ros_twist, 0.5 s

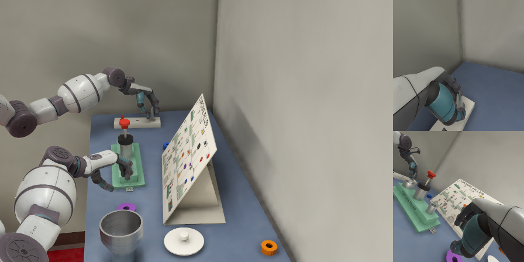R 584 -2 106, 43 15 -89, 84 31 45, 42, tips 21 27 153, 34 89 155, 9 90 155. L 831 595 60, 28 -33 -90, -77 -64 0, 30, tips 22 -33 153, 34 -83 154, 9 -83 154. Base. Camera 442 -1226 914, 29 84 -45, 95 -31 3

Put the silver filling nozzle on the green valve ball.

right_twist: {linear: {x: 0.000, y: 0.000, z: 0.000}, angular: {x: 0.00, y: 0.00, z: 0.00}}
right_gripper: {position: 0.042}
right_thumb: {thumb_x: 0.000, thumb_y: 0.000, thumb_z: 0.000}
right_index: {index_x: 0.000, index_y: 0.000, index_z: 0.000}
right_middle: {middle_x: 0.000, middle_y: 0.000, middle_z: 0.000}
left_twist: {linear: {x: 0.000, y: 0.000, z: 0.000}, angular: {x: 0.00, y: 0.00, z: 0.00}}
left_gripper: {position: 0.018}
left_thumb: {thumb_x: 0.001, thumb_y: -0.008, thumb_z: 0.000}
left_index: {index_x: 0.000, index_y: 0.014, index_z: 0.000}
left_middle: {middle_x: 0.000, middle_y: 0.014, middle_z: 0.000}
cmd_vel: {linear: {x: 0.000, y: 0.000}, angular: {z: 0.000}}
